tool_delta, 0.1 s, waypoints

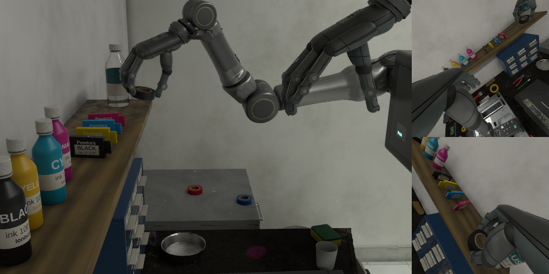R -161 262 1215, -24 97 2, -87 -21 -45, 55, tips 18 19 148, 25 90 149, 5 92 150, -15 85 145, -33 87 130. L 207 187 757, 0 100 0, 100 0 -3, 114, tips 18 13 147, 25 -124 148, 5 -124 149, -15 -125 145, -33 -123 122. Camera 811, 0 31 95, 100 0 0

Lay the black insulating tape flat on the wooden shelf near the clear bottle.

R493547515504504507486t500504500i500500500m500497500r500501500l500501500 L501500500
